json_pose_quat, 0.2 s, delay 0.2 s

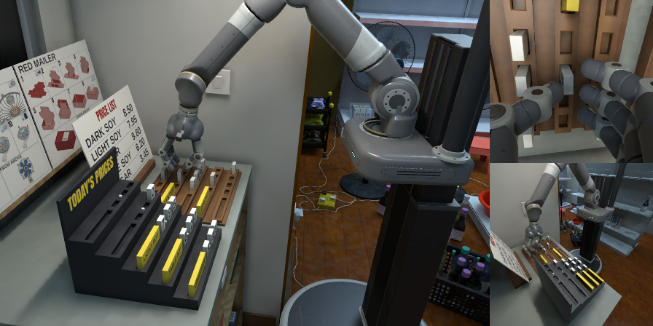R 672 -77 928, 17 -2 -99, 98 -13 17, 17, tips 0 -21 176, 30 18 178, 0 20 178, -30 19 178. Base. Camera 478 1088 1541, -1 -89 -46, -100 -1 4
{"arm": {"position": [0.672, -0.077, 0.928], "rotation": [0.065, 0.750, 0.655, 0.057], "gripper": 0.017, "thumb": [0.000, -0.021, 0.176], "index": [0.030, 0.018, 0.178], "middle": [0.000, 0.020, 0.178], "ring": [-0.030, 0.019, 0.178]}, "base": [0.000, 0.000, 0.000]}

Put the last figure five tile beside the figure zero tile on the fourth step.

{"arm": {"position": [0.672, -0.076, 0.905], "rotation": [0.065, 0.745, 0.662, 0.057], "index": [0.030, 0.019, 0.178]}}
